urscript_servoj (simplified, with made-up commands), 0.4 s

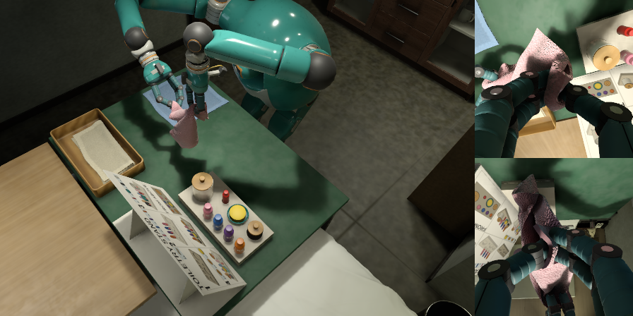R joints 116 69 -72 108 -53 44 57, 500 20 213, 3 81 -59, -100 3 0, 0, tips 0 -8 146, 12 3 147, -12 5 147. L joints 156 64 -99 91 -56 93 124, 506 135 294, 6 -3 -100, 38 92 0, 0, tips 0 9 146, 12 -5 147, -12 -5 148. Torso joints 355. Base. Camera 942 719 1057, -43 -40 -81, -73 68 5
right: servoj([2.0327, 1.2037, -1.2498, 1.8829, -0.9279, 0.7722, 0.9958])
right: rq_move(255)
right: set_thumb([0.000, -0.008, 0.146])
right: set_index([0.012, 0.003, 0.147])
right: set_middle([-0.012, 0.005, 0.147])
left: servoj([2.7306, 1.1235, -1.7249, 1.5861, -0.9814, 1.6252, 2.1610])
left: rq_move(255)
left: set_thumb([0.000, 0.009, 0.146])
left: set_index([0.012, -0.005, 0.147])
left: set_middle([-0.012, -0.005, 0.148])
set_torso([0.355])
set_base([0.000, 0.000, 0.0000])

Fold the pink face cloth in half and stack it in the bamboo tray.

right: servoj([2.1865, 1.1932, -1.2841, 1.8558, -0.9482, 0.9611, 1.1030])
right: set_thumb([0.000, 0.016, 0.133])
right: set_index([0.012, -0.016, 0.137])
right: set_middle([-0.012, -0.011, 0.138])
left: servoj([2.6470, 1.2245, -1.6153, 1.7241, -1.0483, 1.5947, 2.0129])
left: set_thumb([0.000, -0.014, 0.133])
left: set_index([0.012, 0.012, 0.138])
left: set_middle([-0.012, 0.016, 0.137])
set_torso([0.356])
